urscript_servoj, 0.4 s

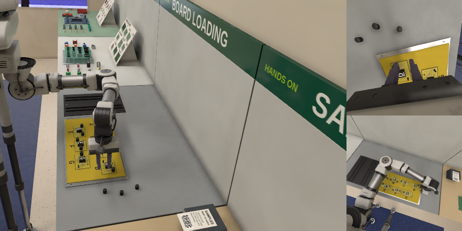R joints -2 93 87 106 86 92 -14, 544 -381 917, 0 0 -100, -100 1 0, 28. Torso joints 628. Base. Camera 439 -1419 1729, 30 82 -48, 95 -29 9
servoj([-0.0286, 1.6220, 1.5267, 1.8487, 1.5037, 1.6017, -0.2452])
rq_move(191)
set_torso([0.628])
set_base([0.000, 0.000, 0.0000])

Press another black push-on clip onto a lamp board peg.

servoj([0.1880, 1.6146, 1.5590, 1.4838, 1.5298, 1.5851, -0.0952])
